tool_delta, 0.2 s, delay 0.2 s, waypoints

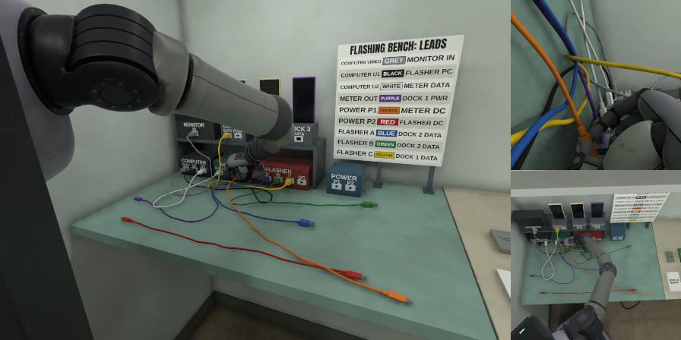R -87 338 914, -13 87 48, -95 -24 18, 0, tips 18 28 92, 16 44 92, 6 38 53, -8 36 47. Base. Camera 362, -2 33 95, 100 5 0

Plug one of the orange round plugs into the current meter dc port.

R493497498502487497499t500525480i505479480m500500501r500500501 B500500500
